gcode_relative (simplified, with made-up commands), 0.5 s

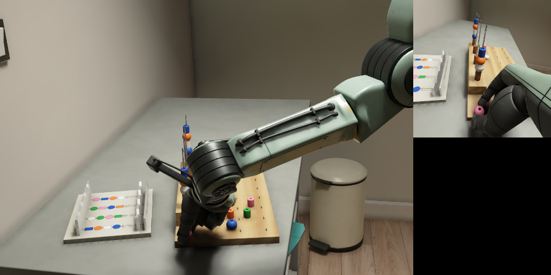R 538 -93 36, 37 -21 -90, -50 -86 0, 9, tips 19 36 148, 21 75 151, 8 52 89, -13 48 80. Camera 587 813 567, -10 -93 -35, -99 12 -5

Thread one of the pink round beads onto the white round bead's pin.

G91 G1 X0.0 Y0.0 Z0.0 A0.4 B0.1 C0.0 S0.0
M100 (thumb) 1.1 7.2 -2.6
M100 (index) 1.5 -8.3 -3.0
M100 (middle) 0.0 -0.1 -4.0
M100 (ring) 0.0 0.0 -4.1
